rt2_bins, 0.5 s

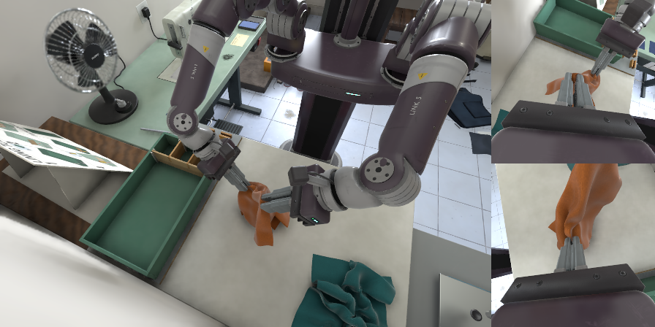R 558 -127 106, 8 63 -77, 99 -14 -1, 2. L 618 -35 198, 15 -71 -68, -98 -21 1, 10. Base. Camera 814 15 657, -49 -25 -84, -39 92 -4

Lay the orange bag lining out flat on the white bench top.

0 133 120 103 124 129 103 247 171 97 77 125 127 178 241 128 128 128
